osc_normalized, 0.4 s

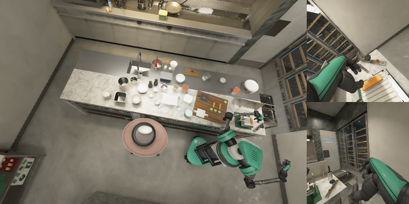R 457 -355 320, 51 66 -55, 84 -25 48, 27, tips 17 18 107, 16 76 108, 6 44 74, -10 40 66, -22 39 60. L 641 130 225, 13 -9 -99, -78 61 -16, 24, tips 15 -28 124, 24 -66 125, 6 -66 125, -10 -40 60, -22 -40 54. Base. Camera -923 496 1925, 22 30 -93, 87 -48 5

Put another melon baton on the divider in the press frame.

[0.000, 0.000, 0.000, 0.000, 0.000, 0.000, 0.44, 0.000, 0.000, 0.000, 0.000, 0.000, 0.000, 0.000, 0.000, 0.000, 0.000, 0.000, 0.000, 0.000, 0.000, 0.000, -0.201, 0.394, 0.207, 0.002, -0.001, -0.040, 0.38, 0.000, 0.010, 0.000, 0.000, -0.008, 0.000, 0.000, -0.010, 0.000, 0.001, 0.001, 0.008, 0.001, 0.006, 0.023, 0.000, 0.000, 0.000]
